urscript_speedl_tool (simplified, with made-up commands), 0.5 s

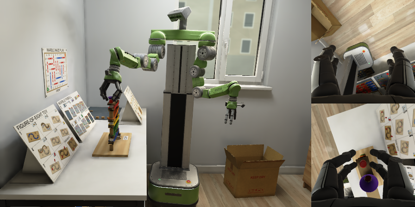R -241 256 1228, -9 93 -37, -97 0 24, 33, tips 18 -24 146, 18 24 147, -18 24 147, -18 -24 147. L 586 483 1665, 0 100 0, -49 0 -87, 126, tips 18 74 147, 18 -74 147, -18 -74 147, -18 74 147. Base. Camera 1350, 1 22 98, 100 -4 0

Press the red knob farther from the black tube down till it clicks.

right: speedl(in_tool([0.010, -0.001, -0.022, -0.01, -0.01, 0.00]), a=5)
right: rq_move(220)
right: set_thumb([0.000, 0.017, 0.000])
right: set_index([0.000, -0.016, 0.000])
right: set_middle([0.000, -0.020, 0.000])
right: set_ring([0.000, 0.020, 0.000])
left: speedl(in_tool([0.000, 0.000, 0.000, 0.00, 0.00, 0.00]), a=5)
left: rq_move(0)
left: set_thumb([0.000, 0.000, 0.000])
left: set_index([0.000, 0.000, 0.000])
left: set_middle([0.000, 0.000, 0.000])
left: set_ring([0.000, 0.000, 0.000])
set_base([0.000, 0.000, 0.000])
